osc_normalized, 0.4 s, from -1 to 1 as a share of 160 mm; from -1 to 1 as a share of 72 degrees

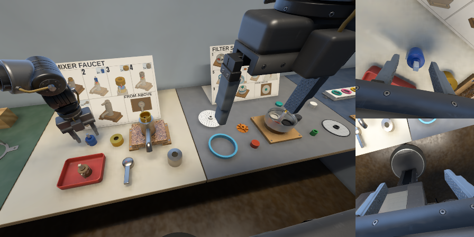R 269 -169 393, 0 0 -100, 0 -100 0, 110. L 578 275 54, 0 0 -100, 38 -93 0, 59. Base. Camera 130 -16 541, 69 -14 -71, -20 -98 0

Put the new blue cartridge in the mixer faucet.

[0.000, 0.000, 0.000, 0.000, 0.000, 0.000, -1.00, -0.004, -0.002, -0.060, 0.000, 0.000, 0.000, -0.07, 0.000, 0.000, 0.000]
